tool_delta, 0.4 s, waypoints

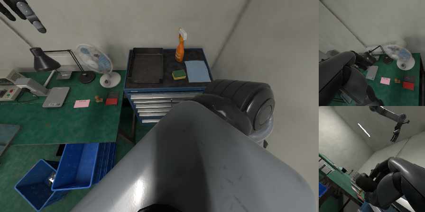R 103 712 270, -83 55 12, -55 -83 -3, 28, tips 17 30 123, 26 74 124, 6 75 124, -15 71 121. L -340 140 337, 0 100 0, 73 0 -68, 96, tips 17 13 122, 29 -106 123, 6 -107 125, -18 -107 121. Camera 1591, 0 88 47, 100 0 0

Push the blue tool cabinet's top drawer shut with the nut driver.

R486500502500500500485t503530487i498483496m500491498r500497500 L501500500
